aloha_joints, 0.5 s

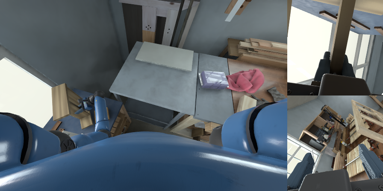R joints 72 61 125 -24 -96 41, 169 -759 1671, -9 -100 -1, -72 7 -69, 94. L joints 16 5 85 -69 -99 -87, 359 509 1022, -40 85 -35, -90 -43 2, 22. Torso joints 835. Base. Head -2 62. Camera 95 -1 1742, 47 -2 -88, -4 -100 0
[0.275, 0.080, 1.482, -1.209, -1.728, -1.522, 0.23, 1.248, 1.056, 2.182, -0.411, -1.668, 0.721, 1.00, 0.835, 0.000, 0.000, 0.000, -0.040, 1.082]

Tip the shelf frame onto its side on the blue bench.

[0.323, 0.128, 1.487, -1.164, -1.716, -1.501, 0.00, 1.251, 1.054, 2.181, -0.408, -1.665, 0.723, 1.00, 0.836, 0.000, 0.000, 0.000, -0.039, 1.082]
